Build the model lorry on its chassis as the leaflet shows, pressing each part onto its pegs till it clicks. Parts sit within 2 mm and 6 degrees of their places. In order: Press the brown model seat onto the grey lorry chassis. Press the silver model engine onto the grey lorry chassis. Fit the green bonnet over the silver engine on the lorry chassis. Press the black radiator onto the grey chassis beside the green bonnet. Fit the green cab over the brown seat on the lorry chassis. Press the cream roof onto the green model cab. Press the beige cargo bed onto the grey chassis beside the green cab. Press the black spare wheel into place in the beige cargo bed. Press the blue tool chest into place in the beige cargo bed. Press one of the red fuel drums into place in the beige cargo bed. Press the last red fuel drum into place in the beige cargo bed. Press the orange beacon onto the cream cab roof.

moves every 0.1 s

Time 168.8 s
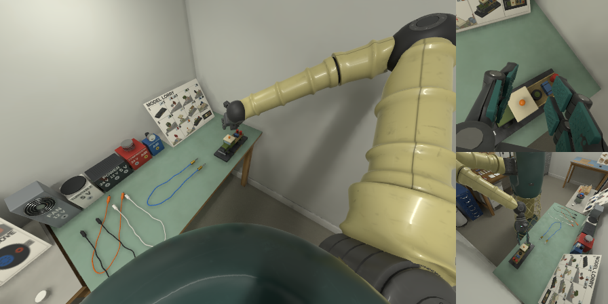C549 R504630410487575565598500519061e613530350

R507468476500500500540
R508475471500500499523
R508482473
R506488479
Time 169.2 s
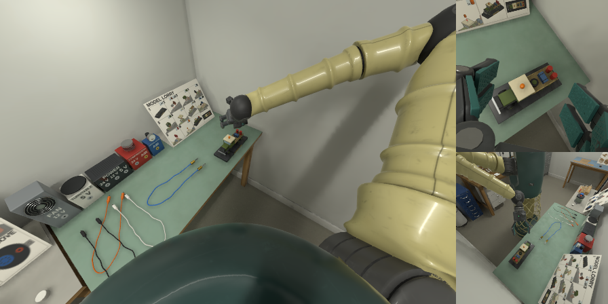C549 R508620399488575565598500519090e619523342

R504494489
hold
hold
hold
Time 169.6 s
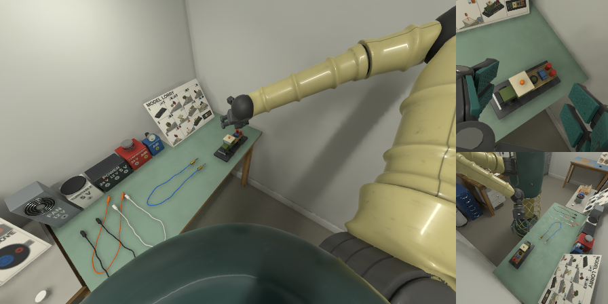C549 R509619398488575565598500519090e621522341

R500500499
hold
hold
R498500500
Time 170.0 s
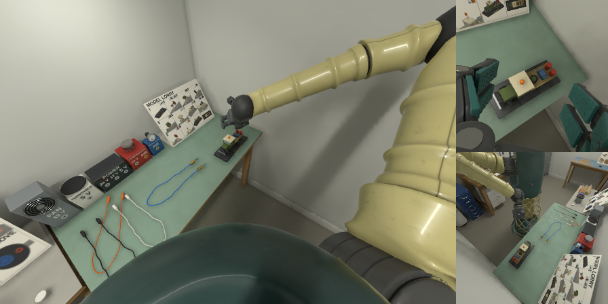C549 R509619397488575565598500519090e621522341

hold
hold
hold
hold
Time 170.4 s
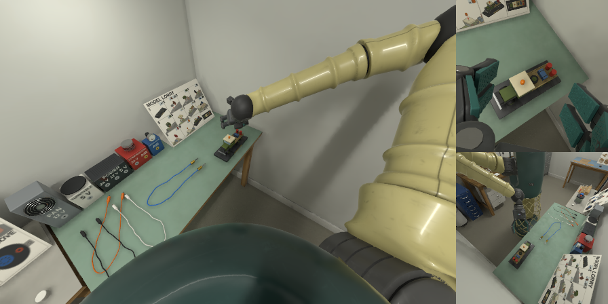C549 R508619397488575565598500519090e621522341

hold
hold
hold
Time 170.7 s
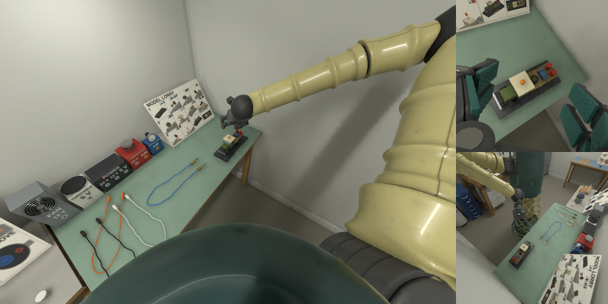C549 R508619397488575565598500519090e621522341

hold
hold
hold
R501500499
hold
hold
R498499500
R499500500
R500500500
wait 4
R499500500
hold
R500500500
hold
R499499499
done
